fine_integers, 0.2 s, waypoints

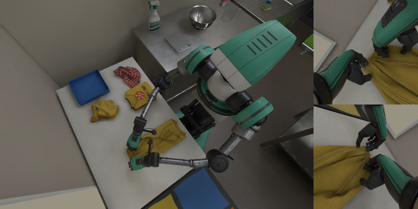R 585 -53 840, -1 0 -100, 84 54 -1, 31, tips 15 24 124, 21 70 126, 4 70 125, -13 71 122, -28 73 109. L 635 42 855, -1 0 -100, -87 50 1, 32, tips 15 -24 124, 21 -70 125, 4 -70 125, -12 -71 122, -28 -72 109. Base. Camera 629 162 1916, -28 -34 -90, -83 55 5
58545,-5333,84017,-15034,-27524,70,3125,1541,2380,12399,2070,6988,12554,380,7022,12545,-1259,7066,12172,-2798,7277,10949,63514,4187,85501,15708,-27093,-132,3153,1473,-2352,12430,2094,-7004,12533,429,-7006,12538,-1243,-7076,12182,-2780,-7247,10918,0,0,0

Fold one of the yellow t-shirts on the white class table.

58571,-5330,83737,-15035,-27526,66,3135,1542,2339,12414,2067,7010,12518,401,7076,12544,-1256,7007,12170,-2799,7293,10950,63524,4189,85511,15709,-27093,-133,3165,1487,-2336,12432,2091,-6973,12531,450,-7007,12536,-1240,-7081,12179,-2770,-7200,10912,-3,0,0
